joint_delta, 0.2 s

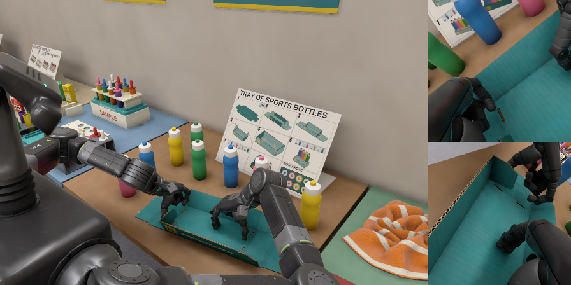R joints 66 34 -62 89 94 -74 -50, 478 -80 16, 0 1 -100, -10 100 1, 77, tips 17 -1 124, 22 91 125, 6 92 124, -10 41 65, -22 39 59. L joints 81 39 -91 124 38 -85 93, 442 93 23, 1 -6 -100, -100 -7 0, 31, tips 15 -15 107, 16 -78 107, 6 -44 74, -10 -40 66, -21 -39 60. Torso joints 242. Base. Camera -103 -510 699, 68 56 -48, 61 -79 -4

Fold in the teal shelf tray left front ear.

R486499494492497505482498t498503500i501500500m501500501r500500499l500500500 L494451496490490472528499t501499499i500500500m500500500r500500499l500500499 B500500500
